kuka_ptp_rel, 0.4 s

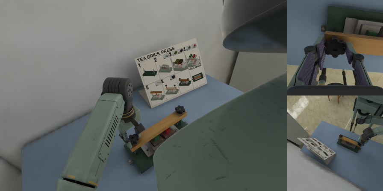R joints -101 102 65 135 63 98 126, 488 150 151, 0 0 -100, 25 -97 0, 40. Torso joints 618. Base. Camera 130 206 665, 71 -26 -65, -43 -89 -12

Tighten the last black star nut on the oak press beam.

PTP_REL {A1 2.08, A2 -3.80, A3 -1.29, A4 -0.04, A5 1.41, A6 3.91, A7 22.86}
GRIP(50.9)
